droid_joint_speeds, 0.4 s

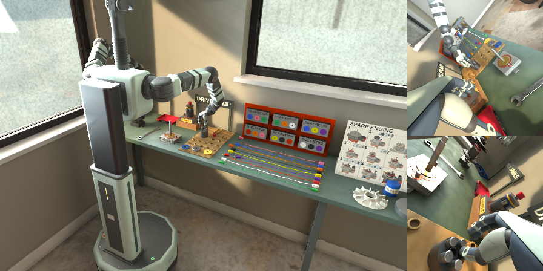R joints 100 22 12 73 -26 -25 -78, 551 -181 870, 0 4 -100, 36 93 3, 23, tips 13 21 105, 20 58 105, 6 57 105, -8 34 55. L joints 124 36 24 89 4 -44 -102, 518 206 1014, 0 0 -100, -7 100 0, 81, tips 13 10 103, 18 -89 104, 3 -89 105, -11 -90 102. Torso joints 817. Base. Camera -927 -934 1638, 79 40 -46, 46 -89 2

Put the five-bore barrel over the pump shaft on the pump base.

[0.01, 0.05, 0.03, -0.01, 0.00, -0.06, 0.07, 0.70, 0.000, 0.000, 0.000, 0.000, 0.002, 0.000, 0.000, 0.003, 0.000, 0.000, 0.000, 0.000, 0.00, 0.00, 0.00, 0.00, 0.00, 0.00, 0.00, 0.00, 0.000, 0.000, 0.000, 0.000, 0.000, 0.000, 0.000, 0.000, 0.000, 0.000, 0.000, 0.000, 0.000, 0.000, 0.000, 0.000]
